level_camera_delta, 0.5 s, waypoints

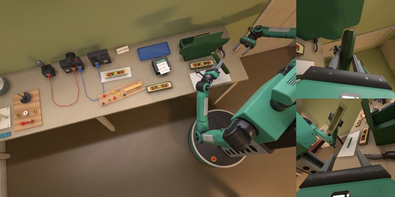R 657 1349 810, -71 22 -67, -58 36 73, 70. L 463 1254 664, 58 -9 81, 29 -91 -31, 42. Base. Camera 1461, -2 95 31, 100 2 0

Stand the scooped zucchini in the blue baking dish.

R488469420449548503500 L500500500500500500496 B500500500
